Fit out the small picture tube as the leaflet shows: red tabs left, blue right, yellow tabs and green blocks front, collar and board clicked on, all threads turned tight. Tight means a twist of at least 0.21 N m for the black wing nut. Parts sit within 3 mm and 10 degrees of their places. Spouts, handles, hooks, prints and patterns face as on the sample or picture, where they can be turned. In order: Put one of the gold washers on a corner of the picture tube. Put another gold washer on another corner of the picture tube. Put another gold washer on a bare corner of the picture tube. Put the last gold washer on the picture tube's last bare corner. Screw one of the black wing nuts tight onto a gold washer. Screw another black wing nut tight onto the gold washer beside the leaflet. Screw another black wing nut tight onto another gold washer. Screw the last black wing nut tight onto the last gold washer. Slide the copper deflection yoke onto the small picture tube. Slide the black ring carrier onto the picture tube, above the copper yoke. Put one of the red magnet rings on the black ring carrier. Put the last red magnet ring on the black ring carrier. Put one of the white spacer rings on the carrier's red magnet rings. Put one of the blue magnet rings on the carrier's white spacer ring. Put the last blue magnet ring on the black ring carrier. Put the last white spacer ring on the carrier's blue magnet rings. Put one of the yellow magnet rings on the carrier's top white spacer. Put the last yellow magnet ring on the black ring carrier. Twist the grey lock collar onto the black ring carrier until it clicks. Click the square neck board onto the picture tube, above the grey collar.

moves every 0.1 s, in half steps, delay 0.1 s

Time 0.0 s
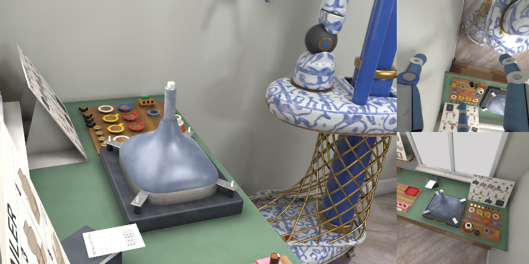C527 R550577676500600500509500400142t500418647i571541647m429541647e625520649

hold
R500504500500506500500t500506500i495497500m505497500
R500510500500514500500t500512500i490494500m510494500
R498512501500524500500i490494500m510494500
R497514500500532500500t500509499i491495499m509495499
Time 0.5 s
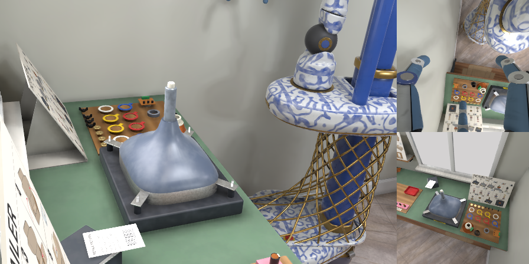C527 R550578676500600500499500400127t500428647i562536647m438536647e625520649

R497516500500534500500t500506500i491495500m509495500
R499516498500536500500t500506500i490495500m510495500
R498516501500536500500t500506500i490494500m510494500
R498516501500536500500t500507500i490494500m510494500
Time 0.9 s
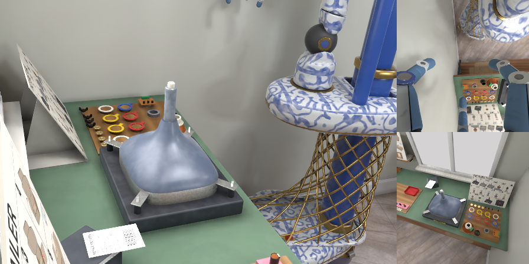C527 R549582676500600500473500404105t500436647i551530647m449530647e624520648

R497516500500536500500t500507500i490494500m510494500
R497516500500536500500t500508500i490494500m510494500
R499516498500532500500t500508500i490494500m510494500
R499514498500526500500t500509500i490494500m510494500
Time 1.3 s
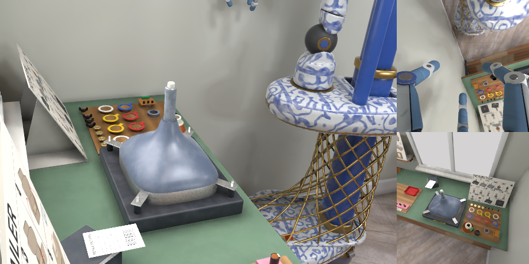C527 R549585676500600500449500414082t500445647i540523647m460523647e624520648

R500508500500516500500t500509500i489494500m511494500
Rt500509500i489494500m511494500
R500500500t500512500i489494500m511494500
Rt500512500i490494500m510494500
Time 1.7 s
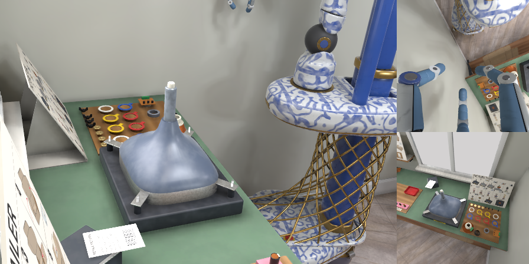C527 R549587676500600500443500418055t500457647i528516647m472516647e623520648

Rt500512500i495497500m505497500
Rt500512500i496497500m504497500
Rt500509500i499499500m501499500
Rt500508497i487492494m513492494 B504504504
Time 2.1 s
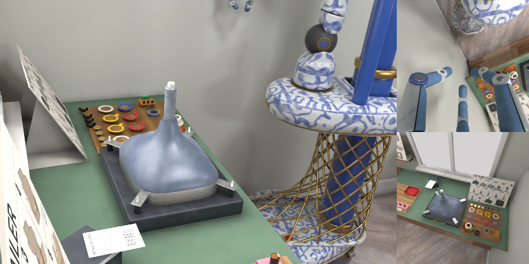C527 R549587676500600500443500418036t500472647i522512647m478512647e623520648

Rt500502500i499500500m501500500 B512512511
Rt500503499i496498498m504498498 B521522518
Rt500513495i487493493m513493493 B528530525
Rt500500501i503502501m497502501 B533537531
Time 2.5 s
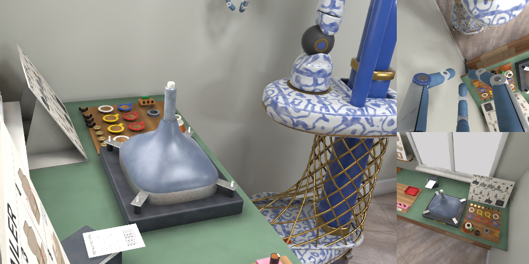C527 R540587663500600500448500415022t500478645i515508644m485508644e616520638

R500500500t500502500i499499500m501499500 B539543536
Rt500494503i510506505m490506505 B542546538
B544548540
Rt500498501 B543548540
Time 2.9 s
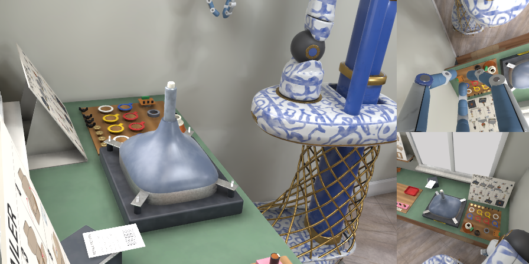C527 R523587632500600500458500409027t500477646i518510646m482510646e602520615

B542547539
B539544537
B535539533
B529532527
